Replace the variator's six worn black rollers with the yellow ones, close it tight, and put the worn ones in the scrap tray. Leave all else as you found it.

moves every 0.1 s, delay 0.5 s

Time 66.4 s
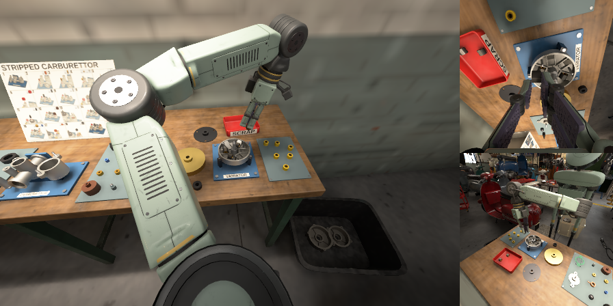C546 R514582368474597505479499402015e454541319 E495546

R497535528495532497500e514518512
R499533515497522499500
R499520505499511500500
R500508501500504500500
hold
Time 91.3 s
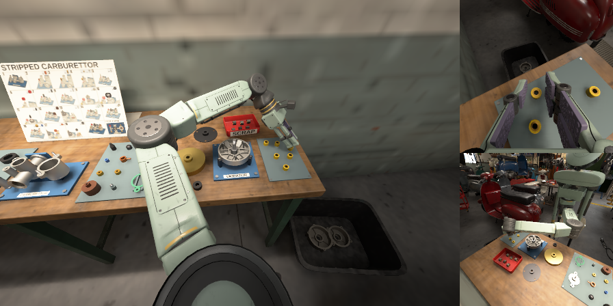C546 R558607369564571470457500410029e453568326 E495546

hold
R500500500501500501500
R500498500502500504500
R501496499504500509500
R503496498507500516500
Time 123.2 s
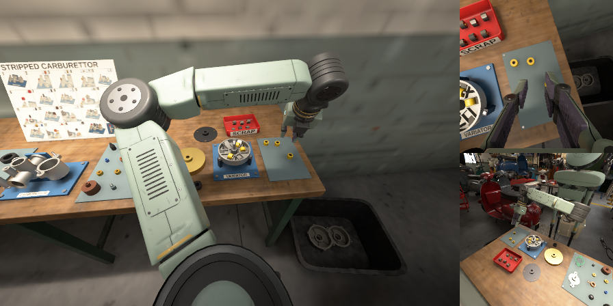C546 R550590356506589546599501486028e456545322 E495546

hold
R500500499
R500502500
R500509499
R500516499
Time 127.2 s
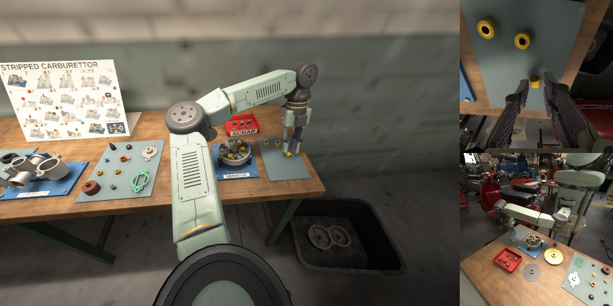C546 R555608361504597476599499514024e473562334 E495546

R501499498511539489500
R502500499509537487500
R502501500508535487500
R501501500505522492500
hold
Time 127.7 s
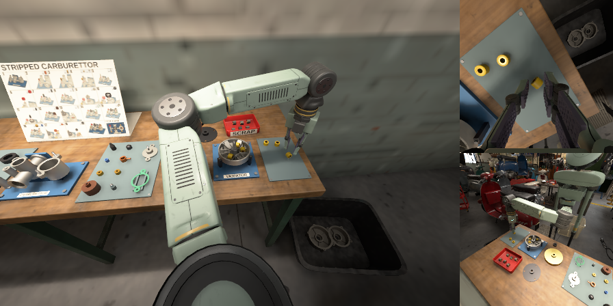C546 R556606359504600505583500445024e467558331 E495546

R500500500500501499500
hold
hold
R499502499499501500500
R499505498499502500500
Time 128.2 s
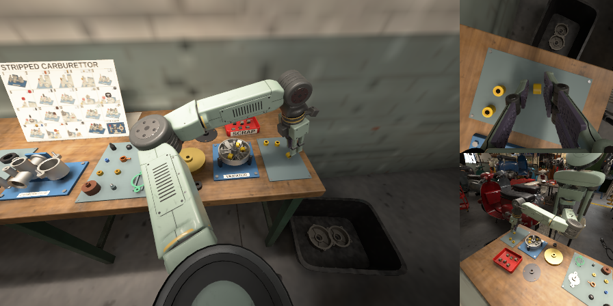C546 R557606359530595512535500406024e454569327 E495546

R499507499500502500500
R500507499
R500506500
R500506500
R500504500
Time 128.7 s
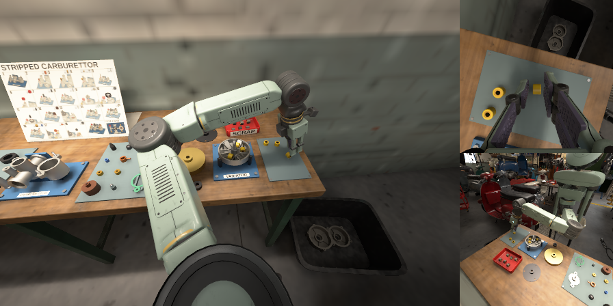C546 R556607359531594511533500406024e453570327 E495546

hold
hold
R499500500500500501488
hold
R500500500500500500500
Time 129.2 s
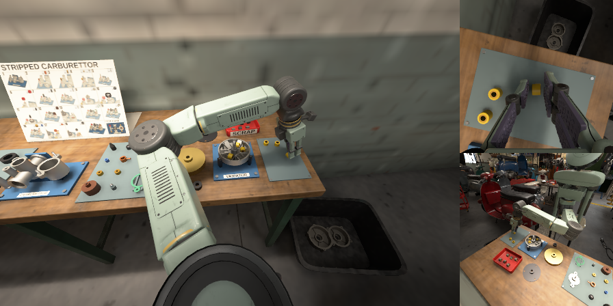C546 R556610358531594510532500405024e452572327 E495546

hold
hold
hold
R500492500500500500496
R500478500
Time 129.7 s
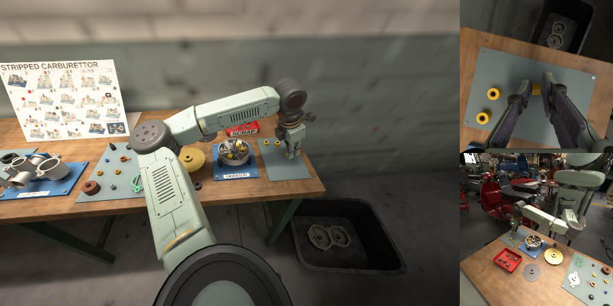C546 R556611358531595510532500405016e453572327 E495546

R495464500500502500500e501486499
R488454499500503500500e497483496
R478454499500504500500e491483492
R466458498500505500500
R456469497499505500500
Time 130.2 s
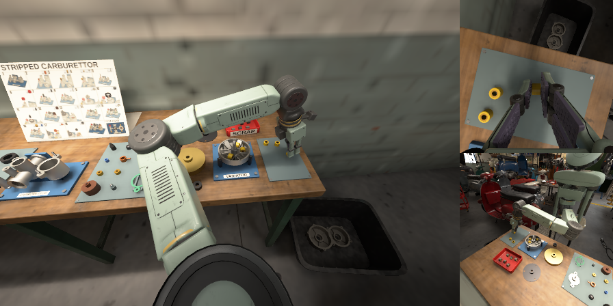C546 R556608358531595510532500405015e453571327 E495546

R450480496499505500500
R445489496499505501500
R443495496500506501500
R442499496500506500500e466503467
R443501496499505500500e467498463
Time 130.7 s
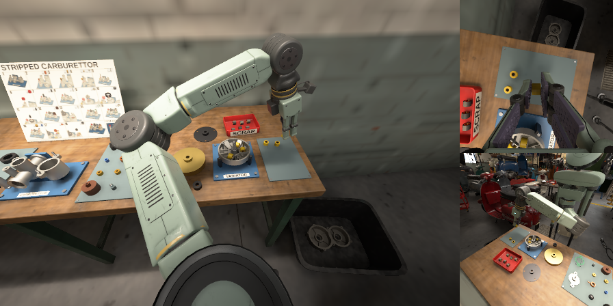C546 R544585358532594509525500403014e448563323 E495546

R443501496499505501500e470494461
R444501496500505501500e475495463
R456511497500503501500e480495467
R479530499499502500500e487505479
R497540501
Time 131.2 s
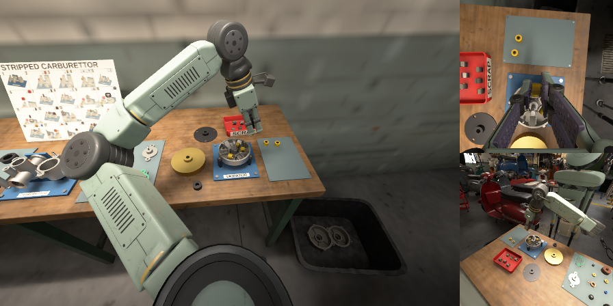C546 R514581356533594505515500401014e431565309 E495546

R505537501
R506525500
R503511500
R501502500
hold
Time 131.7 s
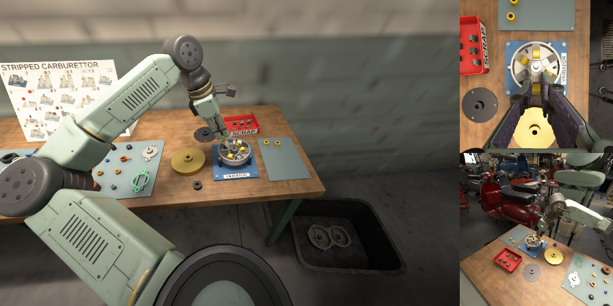C546 R493589355533594502508499400014e418564291 E495546

hold
R501503500
R502506500
R502507500
R502506500
R501504500
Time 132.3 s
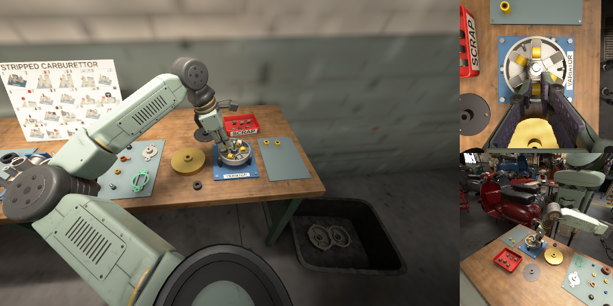C546 R495597355533594502508499400014e417570291 E495546

hold
hold
hold
R500500500501500500510
R500500500501500500504
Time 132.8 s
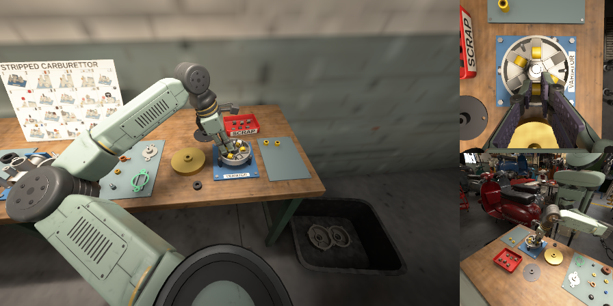C546 R496600355533594502509499400014e417571291 E495546

R500499500
R499498500
R497489500
R493474500
R493461500500498500500
R496454503500494499500
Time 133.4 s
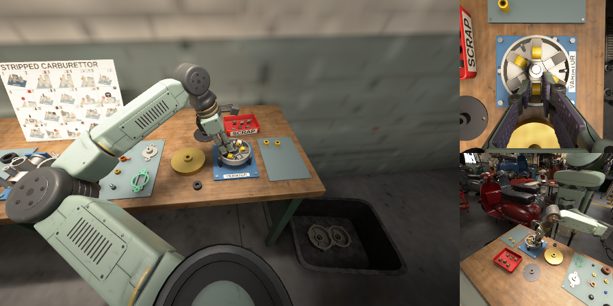C546 R496601355533594503508500400020e417572291 E495546

R511463510501484496510
R534483519502471492500
R549500523504461489500
R551507523507457489500
R547510520509458490500
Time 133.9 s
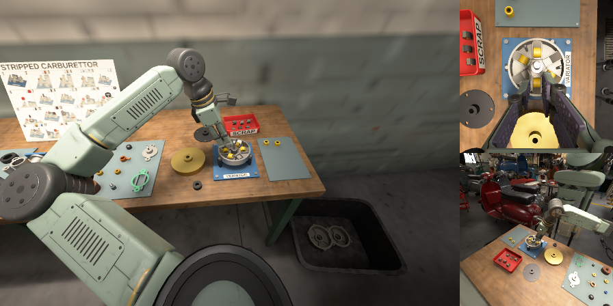C546 R493590355533594504510500400019e417566290 E495546

R541514517509461492500e517469509
R537518515509464493500e524482524
R535526514510464495500e530503542
R532535513511464497500e542521557
R528538510511467498500e547526556
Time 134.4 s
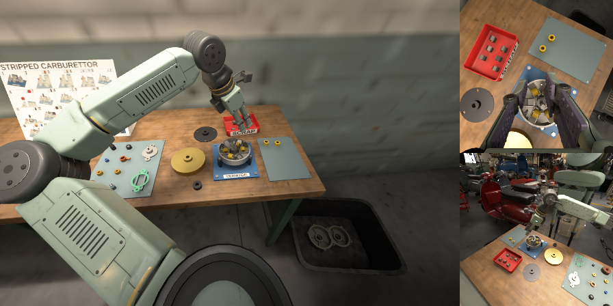C546 R511582364536588529561501421029e421555293 E495546

R519538505510474498500e542519541
R510531502507482499500
R503516500503491500500
hold
hold
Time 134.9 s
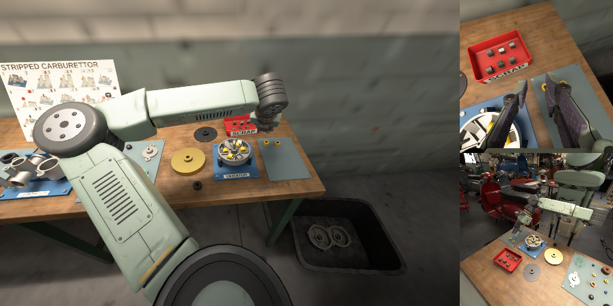C546 R531594373512577562598501480029e437551310 E495546

hold
hold
R500510500
R501517500
R501515500
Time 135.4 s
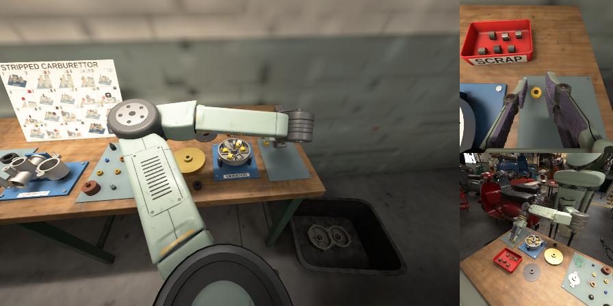C546 R536606374494571570600500509029e450556322 E495546

R500508500500500500488
hold
hold
hold
hold
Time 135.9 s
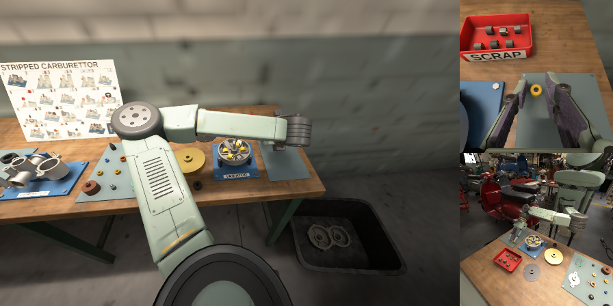C546 R537611374494571570600500508029e450558323 E495546

R500498500496500500500
R500496501490500499500
R499496504482500498500
R499497506476500498500
R500498506474500498500
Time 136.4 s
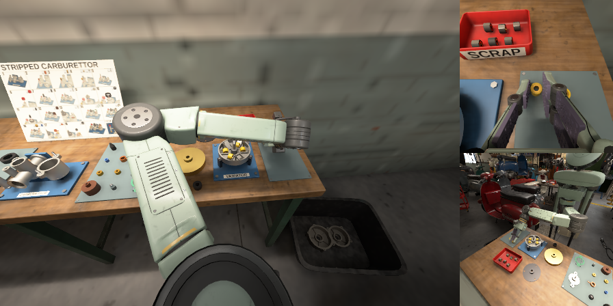C546 R537612374494571570600500508019e451559323 E495546

R500499505473500497500
R500500505473500497500
R500500505473500497500
R500501505473500498500
R500503504474500498500e529505514
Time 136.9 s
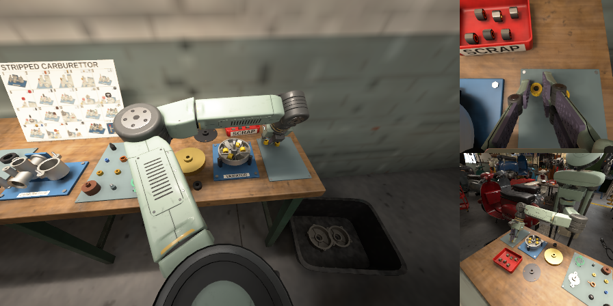C546 R536610376496589546600500509019e451559324 E495546

R500506504474500498500e530499511
R499506504476499498500e531496510
R500504503485499499500e522495506
R500502502e509492501
R499502502e502492499
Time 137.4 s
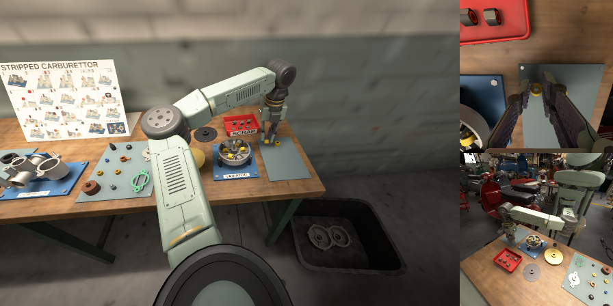C546 R536611378500600495600500508019e461564330 E495546

R499502502501500500505e500494499
hold
hold
hold
R500499500500499500500
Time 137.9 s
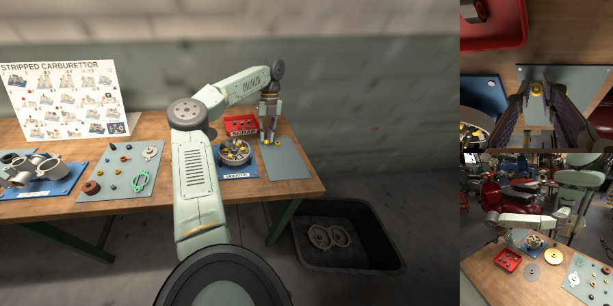C546 R536613380502594467600500509019e474562334 E495546

R500492500500492500500
R499485500500483500500
R498486499500470500500
R499492499500459500500
R499495499500454500500
R500495498500453499500
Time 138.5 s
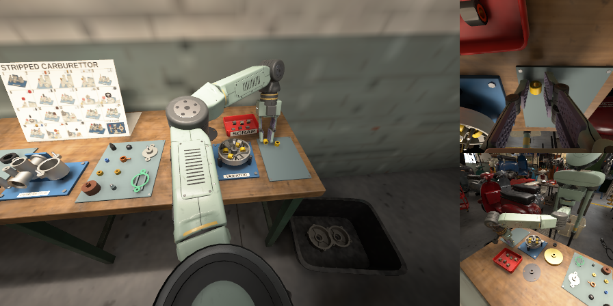C546 R536613380503594467600500509024e474560333 E495546

R501497497500453499500
R502498496500454500500
R504499496500453500500e478484481
R504499496500455500500e482489484
R503500497500473499500e490493490
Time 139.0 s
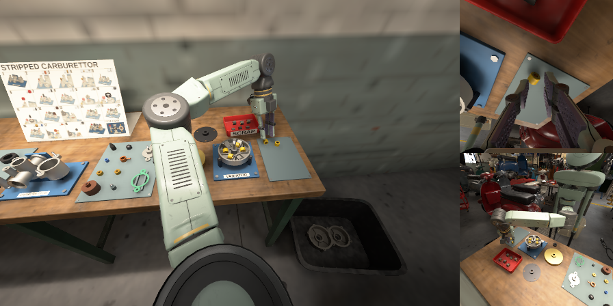C546 R536607380520595475577501564024e462555328 E495546

R501500499
hold
hold
R500505500
R500510499
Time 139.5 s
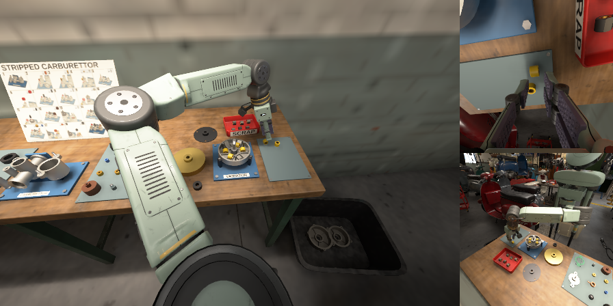C546 R537607378532595500500500600024e449547319 E495546

R499510499
R499508500
hold
R500502500500500500487
R500500500
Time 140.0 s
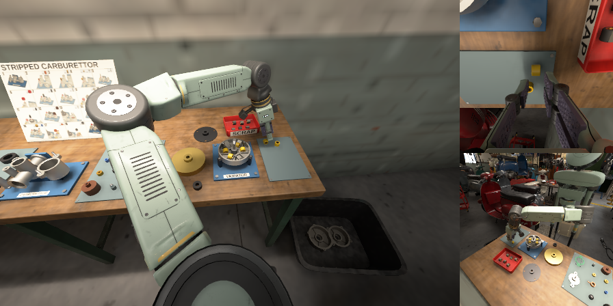C546 R537607378533595503492500600024e448547318 E495546

hold
hold
hold
hold
R500497500500501500500
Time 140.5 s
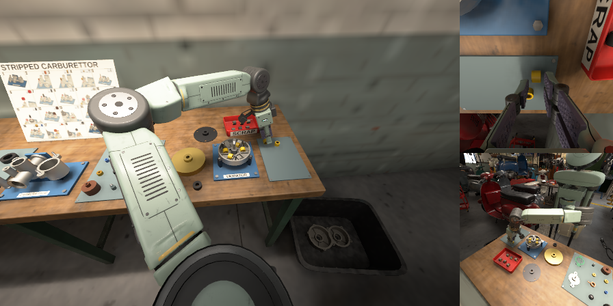C546 R537611377533595503492500600024e448548318 E495546

R500484500500503500500
R498468500500507500500
R493454498500516501500e504497501
R486447496499524501500e504506505
R474451493499530500500e500506503
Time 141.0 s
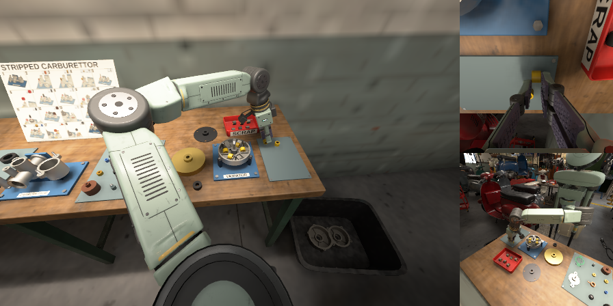C546 R537611377532595503492500600015e448548318 E495546

R462461489499533500500
R451475486499534500500
R445489484499533500500e484501488
R443498484499531501500
R446503483500528501500
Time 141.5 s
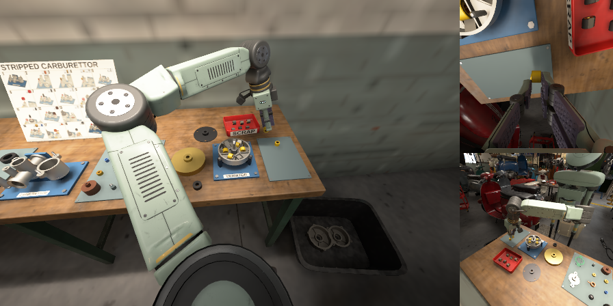C546 R534591377532595496515500599015e449547318 E495546

R463520483500520501500
R482537485499511501500e482514489
R495542488499506501500e486512491
R502535491e490514495
R503521495
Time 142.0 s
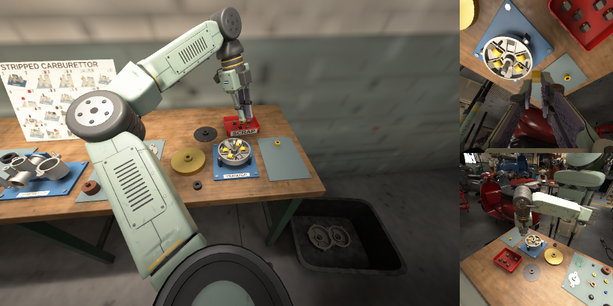C546 R508580370524595478568500573015e442548313 E495546

hold
hold
hold
R500503499
R501506498
